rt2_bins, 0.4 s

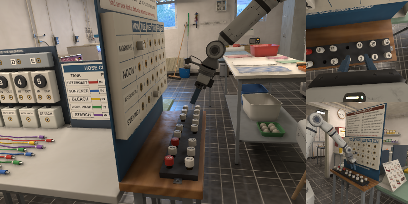R 581 6 977, 40 1 -92, 9 -100 3, 44. Camera 400 917 1249, 36 -89 -28, -93 -36 -7

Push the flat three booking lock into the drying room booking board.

0 123 117 105 128 183 130 152
